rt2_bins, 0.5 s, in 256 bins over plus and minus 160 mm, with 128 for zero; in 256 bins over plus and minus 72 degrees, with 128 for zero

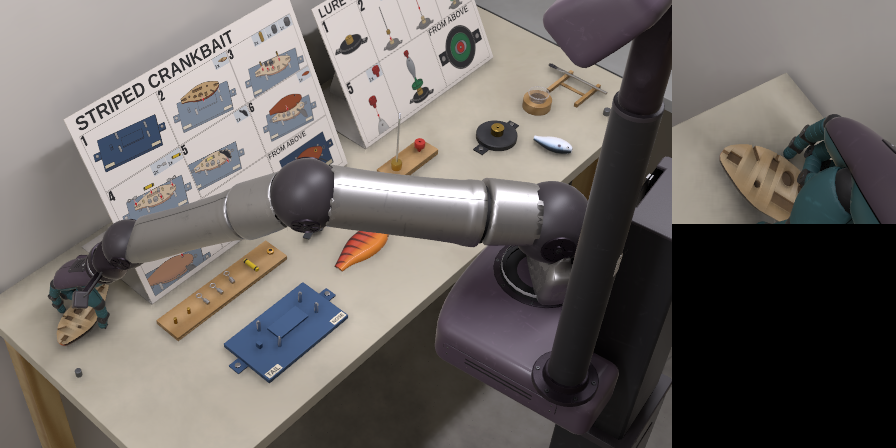R 716 357 18, 0 0 -100, 97 23 0, 46, tips 15 5 124, 15 88 126, 6 44 74, -10 40 66, -22 39 60. Base. Camera -303 1023 1408, 41 -57 -71, -80 -59 1

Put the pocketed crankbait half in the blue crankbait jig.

0 128 128 128 128 128 128 183 127 139 127 127 119 128 128 128 128 128 128 128 128 128 128 128 128 128
